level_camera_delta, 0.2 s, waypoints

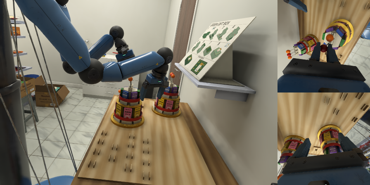R 95 298 812, -13 96 23, -88 0 -48, 94. L -16 216 945, 44 90 0, -90 44 3, 24. Base. Camera 523, 4 33 94, 99 -11 0

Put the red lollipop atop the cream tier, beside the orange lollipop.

R500500500500500500501 L499512501500500500498 B500500500
